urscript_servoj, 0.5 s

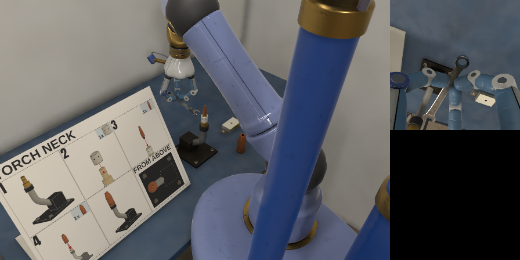R joints -33 43 -47 94 38 62 52, 549 18 982, -3 5 -100, 19 -98 -6, 6, tips 0 -17 133, 7 4 132, -7 5 132. Torso joints 581. Base. Camera -265 391 1619, 67 -36 -65, -46 -89 2
servoj([-0.5704, 0.7446, -0.8213, 1.6341, 0.6551, 1.0892, 0.9123])
rq_move(244)
set_thumb([0.000, -0.017, 0.133])
set_index([0.007, 0.004, 0.132])
set_middle([-0.007, 0.005, 0.132])
set_torso([0.581])
set_base([0.000, 0.000, 0.0000])

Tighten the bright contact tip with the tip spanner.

servoj([-0.6529, 0.6266, -0.8875, 1.7132, 0.6127, 1.1450, 0.9615])
rq_move(255)
set_thumb([0.000, -0.014, 0.131])
set_index([0.003, 0.002, 0.129])
set_middle([-0.003, 0.002, 0.129])
